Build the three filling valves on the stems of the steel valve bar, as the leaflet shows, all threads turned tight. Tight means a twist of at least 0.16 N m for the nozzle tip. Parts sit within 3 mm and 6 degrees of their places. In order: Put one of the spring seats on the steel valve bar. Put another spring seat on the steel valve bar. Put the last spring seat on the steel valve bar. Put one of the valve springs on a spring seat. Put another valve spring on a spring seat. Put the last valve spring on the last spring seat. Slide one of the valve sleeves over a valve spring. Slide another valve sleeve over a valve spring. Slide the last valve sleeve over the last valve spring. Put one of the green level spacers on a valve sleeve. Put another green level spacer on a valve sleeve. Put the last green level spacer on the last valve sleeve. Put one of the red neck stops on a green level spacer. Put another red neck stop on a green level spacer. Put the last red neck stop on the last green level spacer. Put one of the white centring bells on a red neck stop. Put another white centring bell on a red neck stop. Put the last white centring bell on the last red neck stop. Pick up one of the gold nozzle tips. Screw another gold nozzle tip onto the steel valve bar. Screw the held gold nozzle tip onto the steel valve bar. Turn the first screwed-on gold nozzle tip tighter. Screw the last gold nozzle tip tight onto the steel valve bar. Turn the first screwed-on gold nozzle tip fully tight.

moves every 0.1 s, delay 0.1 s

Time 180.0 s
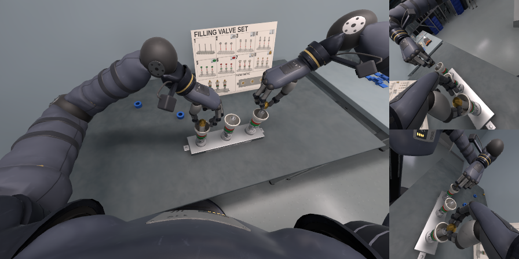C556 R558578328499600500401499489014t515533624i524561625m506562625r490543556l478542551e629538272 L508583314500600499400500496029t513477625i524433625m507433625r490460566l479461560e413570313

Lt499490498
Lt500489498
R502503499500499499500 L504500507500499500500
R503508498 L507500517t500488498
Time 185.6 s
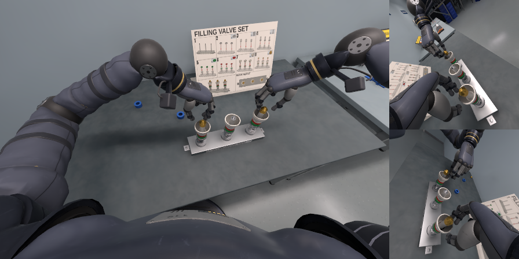C556 R564583332500600500403500523029t515527624i525573626m506568626r490540566l479540559e633540263 L501584319501600500403500474026t513474624i524432625m506433625r490460566l479461560e407570310

R474500495500499499500i499497499m501500500 L508498468500499500500
R488499481m501501500 L508499460t501501500i501503500
R495498474501499500500i500501500m500501500 L512500474i501509499
R491498473 L525501497500500501500m501510498
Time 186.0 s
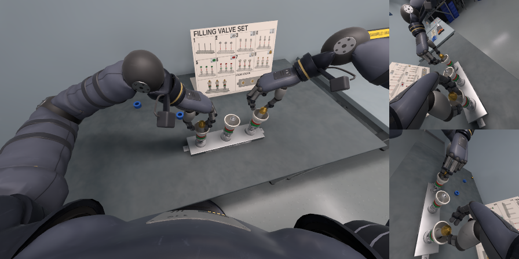C556 R556584329501600500402501522026t511526624i523567625m507567625r490540566l479540559e630538267 L503584308501600500404501472030t514473624i523431625m506425627r490460566l479461560e406569310

R499499476500498501500t507503500 L522499519500498500500i500501500
R519500482t506507499 L504500530i500499500m500501500
R524500489t501502499 L494500525
R513500495t500501500 L495500516t492497500m500499500
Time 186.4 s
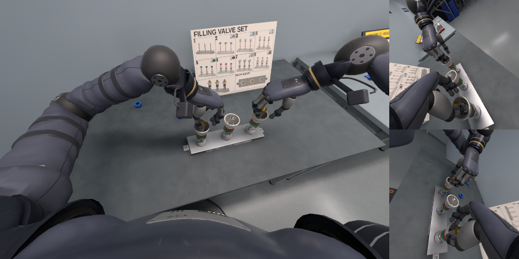C556 R560583321500600501402500520026t516526624i523567625m506567625r490540566l479540559e634541260 L509584315500600499404500471029t527477624i524433625m506434625r490460566l479461560e413569314

R503501501t499500500 L498501511t488496500
L498501510t486495500
Lt483494499
Lt480493499
